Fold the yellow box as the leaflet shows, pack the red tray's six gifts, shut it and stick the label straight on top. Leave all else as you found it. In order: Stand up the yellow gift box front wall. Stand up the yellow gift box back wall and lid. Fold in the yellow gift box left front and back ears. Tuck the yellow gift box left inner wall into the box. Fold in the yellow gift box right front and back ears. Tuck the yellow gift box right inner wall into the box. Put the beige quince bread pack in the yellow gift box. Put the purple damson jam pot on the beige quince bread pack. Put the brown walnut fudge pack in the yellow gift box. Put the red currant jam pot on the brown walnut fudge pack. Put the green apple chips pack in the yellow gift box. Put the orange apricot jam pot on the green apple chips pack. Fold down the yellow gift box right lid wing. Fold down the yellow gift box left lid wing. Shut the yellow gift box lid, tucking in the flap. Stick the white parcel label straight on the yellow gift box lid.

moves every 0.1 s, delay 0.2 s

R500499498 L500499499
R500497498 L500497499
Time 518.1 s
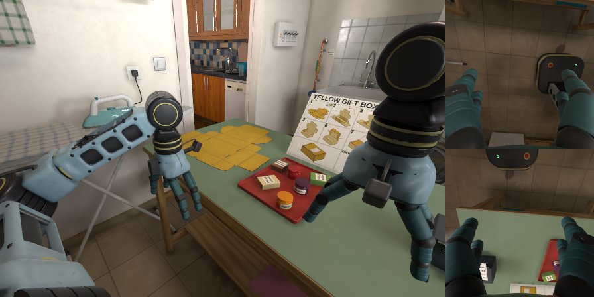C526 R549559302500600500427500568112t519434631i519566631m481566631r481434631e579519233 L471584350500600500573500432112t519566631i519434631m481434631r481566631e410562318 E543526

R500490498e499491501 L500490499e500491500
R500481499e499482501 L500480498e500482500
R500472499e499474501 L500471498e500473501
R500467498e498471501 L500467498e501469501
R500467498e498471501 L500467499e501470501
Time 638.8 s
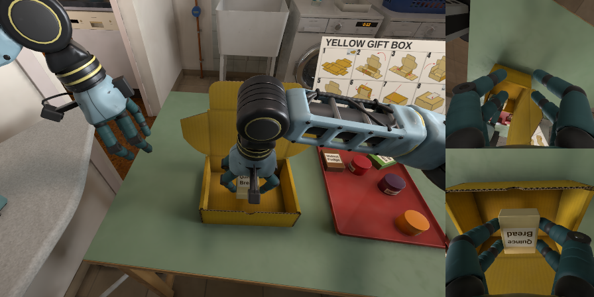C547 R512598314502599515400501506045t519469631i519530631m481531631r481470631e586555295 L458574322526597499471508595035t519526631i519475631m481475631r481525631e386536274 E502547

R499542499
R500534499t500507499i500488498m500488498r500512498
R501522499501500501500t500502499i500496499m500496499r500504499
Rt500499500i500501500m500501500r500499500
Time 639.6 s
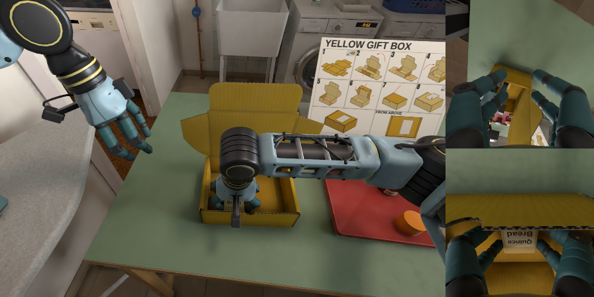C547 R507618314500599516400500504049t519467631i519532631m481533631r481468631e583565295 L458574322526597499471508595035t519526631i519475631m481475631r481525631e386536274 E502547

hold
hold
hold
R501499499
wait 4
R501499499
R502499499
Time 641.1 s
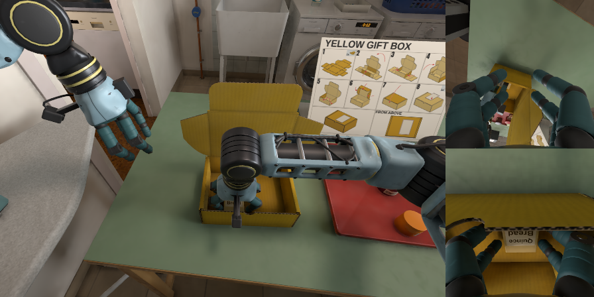C547 R507618314500599516400499504056t519464631i519536631m481536631r481464631e583565295 L458574322526597499471508595035t519526631i519475631m481475631r481525631e386536274 E502547

R514440497t500504500i500493499m500493499r500507499
R530440496500501500500t500500501i500499500m500499500r500501500
R552456498500503500500t500500501e544480480
R571474501499504500500t500499500m500502500e560488466
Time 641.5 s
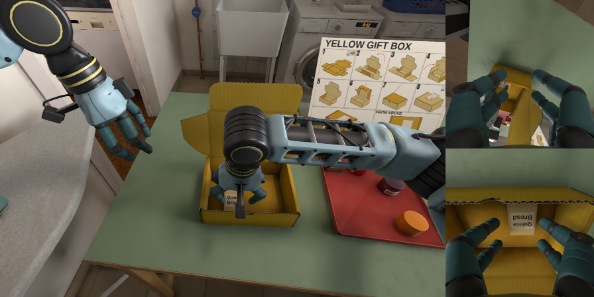C547 R509605313500599516400499504051t519466631i519533631m481533631r481467631e584560295 L458574322526597499471508595035t519526631i519475631m481475631r481525631e386536274 E502547

R584489504499505499500r500499500
R589496505499506499500
R591499505499506499500
R591499506500506499500 L500500499
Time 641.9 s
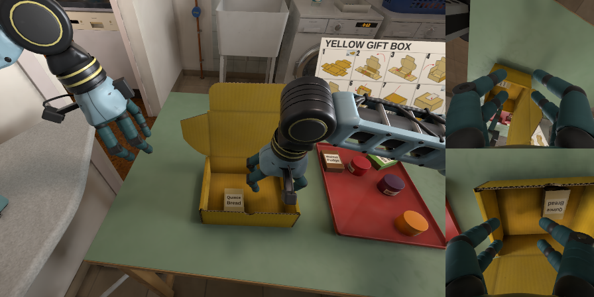C547 R531597314500599516400498508053t519465631i519534631m481535631r481466631e600556286 L458574322526597499471508595035t519526631i519475631m481475631r481525631e386536274 E502547

R590501507500506499500
R590503508500506499500
R590508509500507499500
R589512511500507499500
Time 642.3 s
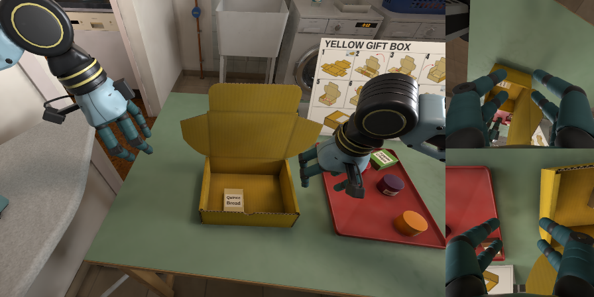C547 R559597317500599516401498515053t519465631i519535631m481535631r481466631e618556266 L457574322526597500471508595035t519526631i519475631m481475631r481525631e386536274 E502547

R589516513500508498500
R588518515500508498500
R588520516500508498500
R583521515500508499500
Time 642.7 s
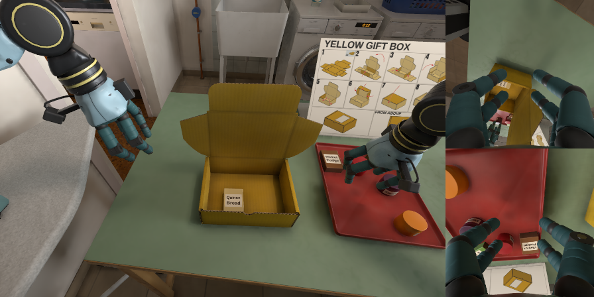C547 R587601321502599515402498522053t519465631i519535631m481535631r481466631e625555249 L457574322526597500471508595035t519526631i519475631m481475631r481525631e385536274 E502547

R561515510
R535509505
R514503501
hold
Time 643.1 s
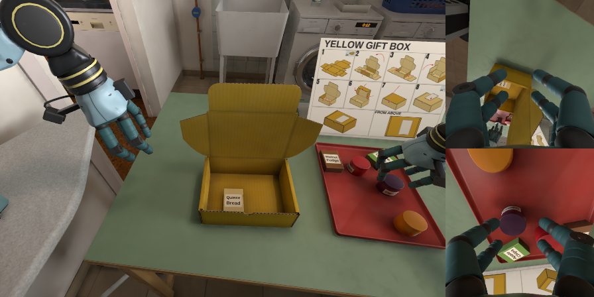C547 R610606325503599515404498529053t519465631i519535631m481535631r481466631e626555243 L457574322526597500471508595035t519526631i519475631m481475631r481525631e385536274 E502547

hold
hold
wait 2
R498499499
hold
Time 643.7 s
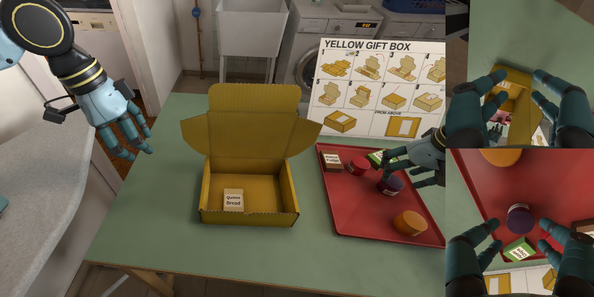C547 R613607325504599515405499530053t519465631i519535631m481535631r481466631e626555242 L457574322526597499471508595035t519526631i519475631m481475631r481525631e385536274 E502547

hold
hold
hold
R499508498
R499516497
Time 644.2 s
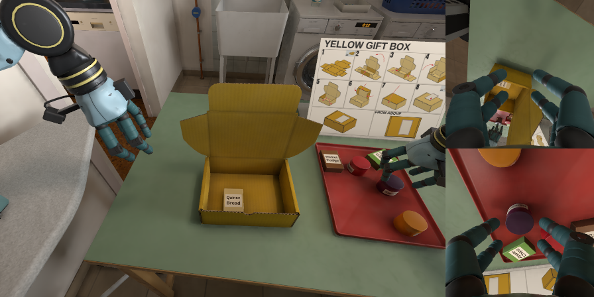C547 R612607325504599515405499530053t519465631i519535631m481535631r481466631e626555242 L457574322526597499471508595035t519526631i519475631m481475631r481525631e385536274 E502547

R499520497
R499518498t500506500i500494500m500494500r500506500
R499513498t500512500i500488500m500488500r500512500
R499508499t500512500i500488500m500488500r500512500
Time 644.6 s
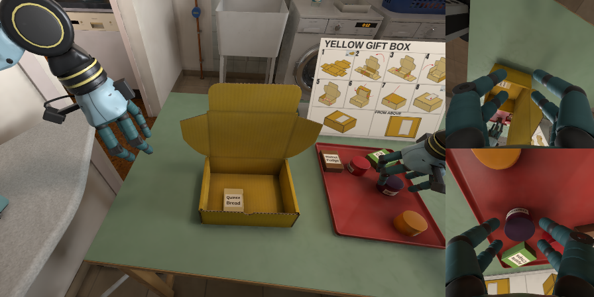C547 R612612325504599515405499530053t519465631i519534631m481535631r481466631e626556242 L457574322526597499471508595035t519526631i519475631m481475631r481525631e385536274 E502547

R499505499t500502500i500496500m500496500r500504500
Rt500504499i500492498m500492498r500508498
R500502499t500508497i500486496m500487496r500513496
Rt500507498i500489497m500490497r500511497
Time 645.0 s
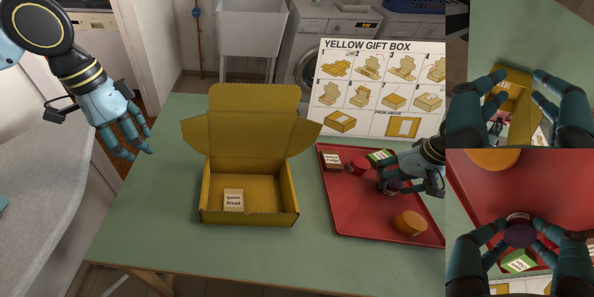C547 R612615325504599515405499530034t519475631i519525631m481525631r481475631e626556242 L457574322526597500471508595035t519526631i519475631m481475631r481525631e385536274 E502547

Rm500491498
R500499499t500506499i500489497m500489497r500511497
R500494499t500507498i500488496m500488496r500513496
R500487499t500508498i500486496m500486496r500515496
R500476499t500505499i500491498m500491498r500509498
R499466499m500492498
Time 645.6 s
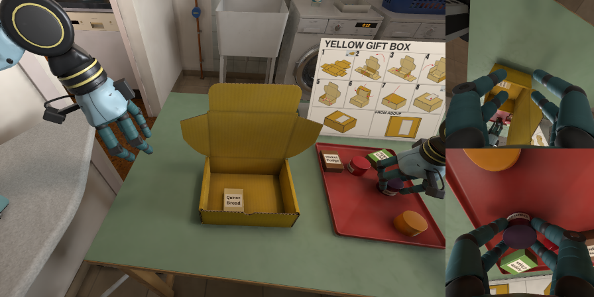C547 R612615325504599515405499530030t519477630i519523630m481523630r481477630e626556242 L457574322526597499471508595035t519526631i519475631m481475631r481525631e386536274 E502547

R499459499i500490497m500491498r500510497
R499460499t499506498i500488496m500489497r500512496
R500471499t499508498i500487496m500487497r500514496
R500483499i500486496m500486496
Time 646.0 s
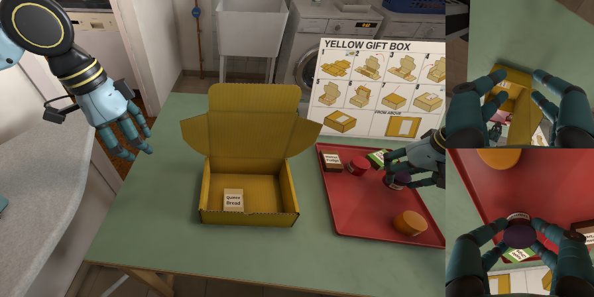C547 R612606325504599515405499530030t519477630i519523631m481523630r481477631e626555242 L457574322526597499471508595035t519526631i519475631m481475631r481525631e385536274 E502547

Rt500508498
hold
hold
hold
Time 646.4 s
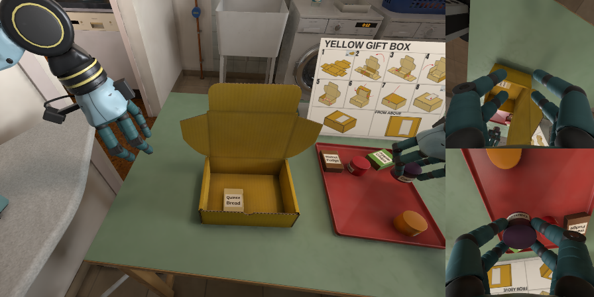C547 R612599325504599515405499530030t519477630i519523630m481523630r481477631e626554242 L457574322526597499471508595035t519526631i519475631m481475631r481525631e385536274 E502547

R472495494500497500500
R444490489500494500500
R421486484500492500500
R412485482500491500500e494499525 Le501500501
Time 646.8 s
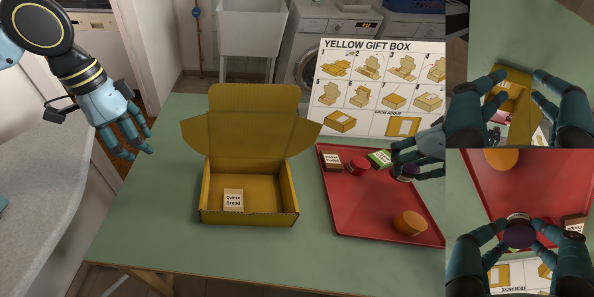C547 R608598324503599515404499529030t519477630i519523630m481523630r481477631e626554242 L457574322526597499471508595035t519526631i519475631m481475631r481525631e385536274 E502547

R410487482500491500500e491500536
R410489484500491500500e487498545
R411492486500492500500
R412494488500493501500
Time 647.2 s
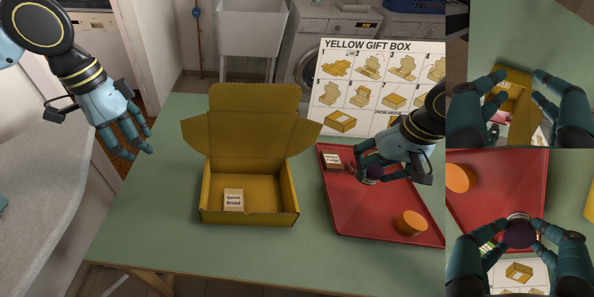C547 R581593320503599516402500520030t519477630i519523630m481523630r481477631e625554249 L457574322526597499471508595035t519526631i519475631m481475631r481525631e386536274 E502547

R412497490499494501500
R412499492499495501500e457500565
R413500493500495501500e448498563
R413500493500496501500e441497560
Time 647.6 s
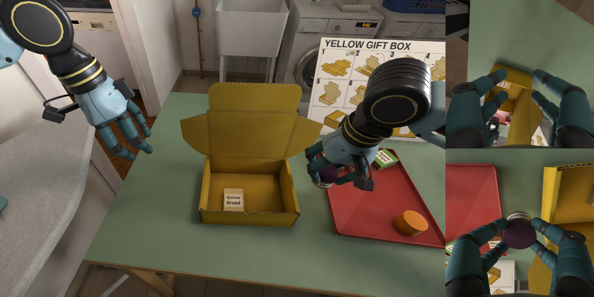C547 R553592316502599516401500512030t519477630i519523630m481523630r481477631e618554267 L457574322526597499471508595035t519526631i519475631m481475631r481525631e386536274 E502547

R413500493500496501500e435497553
R415501493500496501500e430497547
R426510494501496501500e438501536
R441521495501497501500e450505524
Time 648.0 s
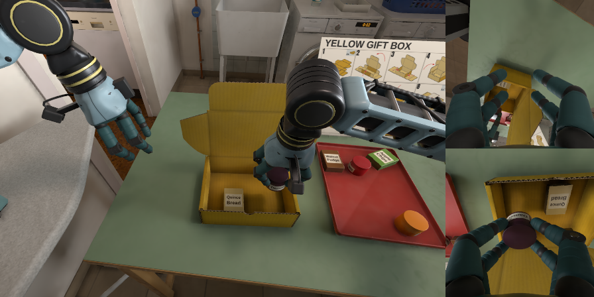C547 R526592315501599515400500508030t519477630i519523630m481523630r481477631e601553286 L458574322526597499471508595035t519526631i519475631m481475631r481525631e386536274 E502547

R463532496
R482537497
R494536498
R499531498t500506499i500490497m500490497r500511497
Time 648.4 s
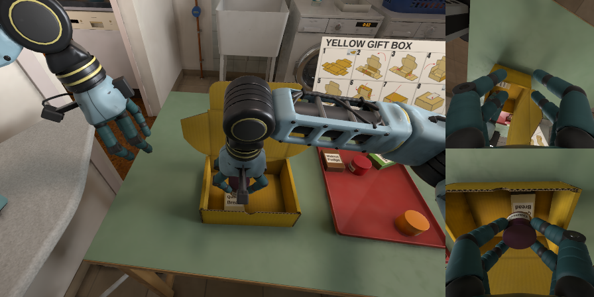C547 R508598314501599516400500505030t519477630i519523630m481523630r481477631e584554296 L458573322526597499471508595035t519526631i519475631m481475631r481525631e386536274 E502547

R500521499t500502499i500497499m500497499r500504499
Rt500499500i500501500m500501500r500499500
Rt500497500i500503500m500503500r500497500
Rt500496500i500503500m500503500r500496500
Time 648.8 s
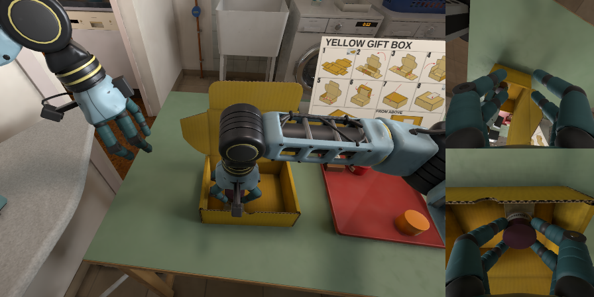C547 R507607314500599516400500505031t519476630i519524630m481524630r481476631e582558296 L458573322526597499471508595035t519526631i519475631m481475631r481525631e386536274 E502547

Rm500503500
Rt500499500
Rt500499500i500502500m500502500r500498500
Ri500502500
hold
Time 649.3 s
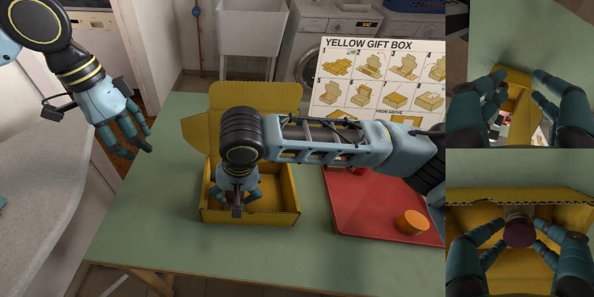C547 R507608314500599516400499505039t519472630i519527631m481528631r481472631e583559296 L458573322526597499471508595035t519526631i519475631m481475631r481525631e386536274 E502547

Rt500499501m500501501
Ri500501501
hold
hold
hold
R501499499
R502499498
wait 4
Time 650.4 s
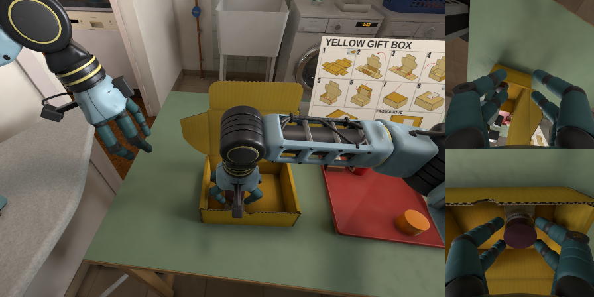C547 R507608314500599516400499505042t519471631i519529631m481529631r481471631e583559296 L458573322526597499471508595035t519526631i519475631m481475631r481525631e386536274 E502547

R510478497500498500500t499488500i500511500m500512500r500488501
R523460496500495500500t499479500i500521500m500521500r500479501
R546458498500488500500r500481500
R567471501500479500500
R583486504500473500500i500505499m500505499
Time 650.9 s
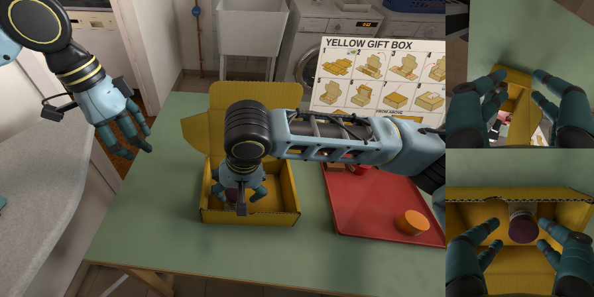C547 R510603313500599516400499503061t518460632i519538632m481538632r481462632e585557295 L458573322526597499471508595035t519526631i519475631m481475631r481525631e386536274 E502547

R590494505500469499500e573499438
R593497506500468499500
R591498506500467499500
R586501510500467499500
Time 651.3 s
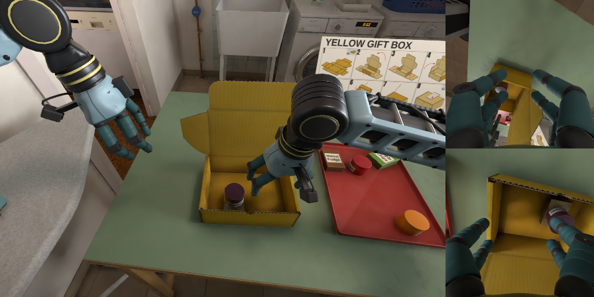C547 R532596314495599515403499478083t518450631i519550631m481550631r481451631e606556281 L458573322526597499471508595035t519526631i519475631m481475631r481525631e386536274 E502547

R578503515500466499500
R566506524501466499500
R554508530501465499500
R541511536501465499500
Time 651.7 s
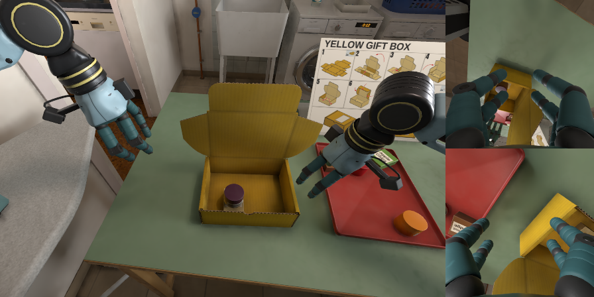C547 R559597318490599513417498444083t518450631i519550631m481550631r481450631e621556260 L457574322526597500471508595035t519526631i519475631m481475631r481525631e385536274 E502547

R532513541501465499500
R524515544501466499500
R520516547502466499500
R517516548502466499500e479504536
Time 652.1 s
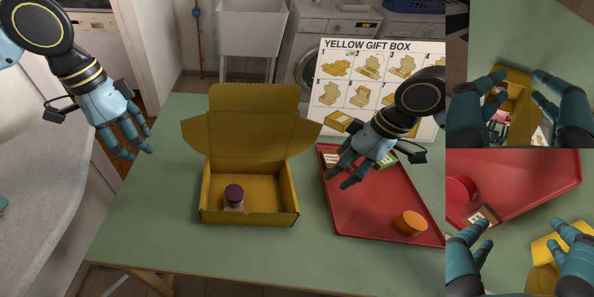C547 R574600328486599508444498417084t518450631i519550631m481550631r481450631e622557259 L457574322526597500471508595035t519526631i519475631m481475631r481525631e385536274 E502547

R516515545502467499500
R511510533502476499500
hold
R502502507
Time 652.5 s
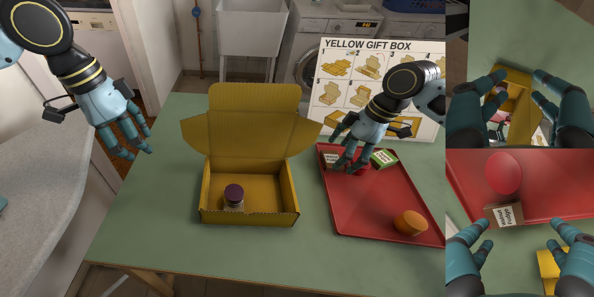C547 R580605343483599502479499402084t518450631i519550631m481550631r481450631e616558270 L457574322526597500471508595035t519526631i519475631m481475631r481525631e386536274 E502547

hold
hold
R500500499
hold
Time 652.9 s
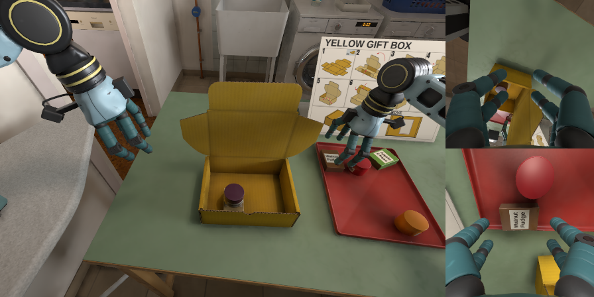C547 R582606347484599502490500400084t518450631i519550631m481550631r481450631e613558273 L457574322526597500471508595035t519526631i519475631m481475631r481525631e386536274 E502547

R500502499
R501513499
R501525499
R501530499
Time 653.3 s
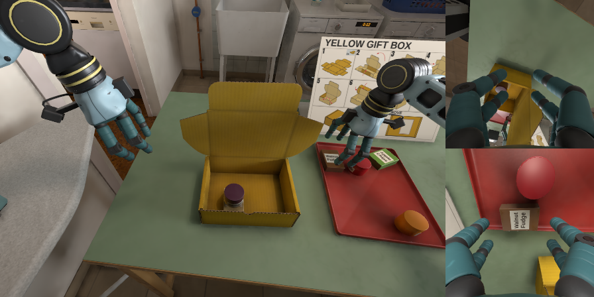C547 R582606347484599502490500400084t518450631i519550631m481550631r481450631e613559273 L457574322526597499471508595035t519526631i519475631m481475631r481525631e386536274 E502547

R501527499t500505500i500494500m500494500r500506500
R500519499t500501500i500497500m500497500r500502500
R500512498t500505501i500491501m500491501r500509501
R500506499t500504500i500495500m500495500r500505500
